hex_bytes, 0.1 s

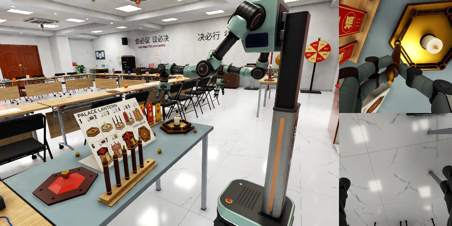R 438 326 1667, 0 100 0, -64 0 -77, 126, tips 0 -75 146, 12 74 147, -12 74 147. L -52 299 1313, -6 100 1, 99 6 -16, 6, tips 0 11 144, 12 -12 145, -12 -11 145. Base. Camera 1249, -1 28 96, 100 3 0

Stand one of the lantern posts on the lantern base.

8008008008008008000008008008008008008008008008007FB80180E8158027FBFFF800800800800800800800800800800800800
